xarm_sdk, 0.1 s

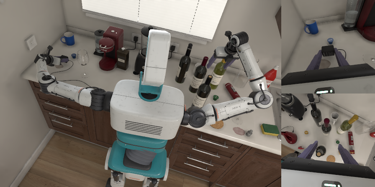R 423 -363 340, 33 6 -94, 17 -99 0, 90. L 572 683 61, 81 -13 -57, -15 -99 1, 53. Base. Camera -598 -1 1114, 67 4 -74, 15 -98 8
right.set_servo_cartesian([422.8, -362.8, 340.1, 179.9, -19.8, 9.9])
right.set_gripper_position(598)
left.set_servo_cartesian([571.5, 682.9, 61.4, 179.3, -55.2, -8.3])
left.set_gripper_position(352)
base.move(0.0, 0.0, 0.0)

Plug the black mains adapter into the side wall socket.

right.set_servo_cartesian([422.7, -363.0, 340.0, 180.0, -19.8, 9.9])
left.set_servo_cartesian([575.9, 679.0, 67.0, 176.1, -57.0, -4.2])
left.set_gripper_position(290)
base.move(0.1, 0.0, 0.0)
